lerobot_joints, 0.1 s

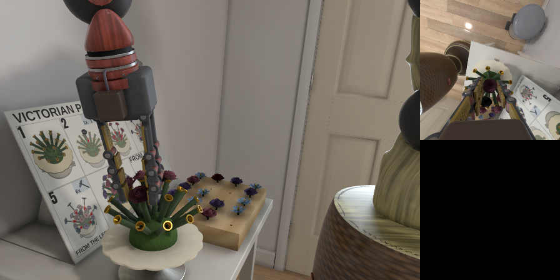R joints -23 13 25 89 -8 64 -68, 528 178 185, -13 -20 -97, 99 8 -15, 35. Torso joints 135. Base. Camera 368 641 390, 11 -96 -25, -99 -14 7
{"j1.pos": -23.5, "j2.pos": 13.1, "j3.pos": 25.2, "j4.pos": 88.7, "j5.pos": -8.2, "j6.pos": 64.5, "j7.pos": -68.0, "grip.pos": 26, "t1.pos": 134.7, "forward.pos": 0.0, "left.pos": 0.0, "turn_left.pos": 0.0}

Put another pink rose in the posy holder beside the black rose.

{"j1.pos": -23.5, "j2.pos": 13.1, "j3.pos": 25.2, "j4.pos": 88.7, "j5.pos": -8.1, "j6.pos": 64.4, "j7.pos": -68.0, "grip.pos": 38, "t1.pos": 134.7, "forward.pos": 0.1, "left.pos": 0.3, "turn_left.pos": 0.0}
